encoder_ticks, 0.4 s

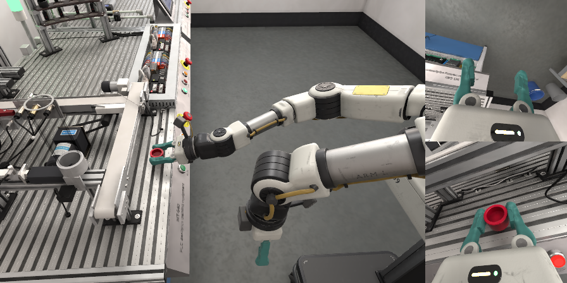R joints 48 109 86 68 -3 -25 83, 740 -275 828, 96 -6 -26, -6 -100 0, 34. L joints -22 39 -2 86 1 55 20, 506 11 880, 0 0 -100, 0 100 0, 72. Torso joints 589. Camera 616 247 1384, -5 -71 -70, -100 6 1
2597,3288,3026,2820,2009,1761,2993,34,1798,2494,2027,3024,2064,2673,2272,72,589

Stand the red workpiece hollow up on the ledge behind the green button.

2591,3304,3032,2806,1988,1768,2999,0,1798,2494,2027,3024,2064,2672,2272,72,589
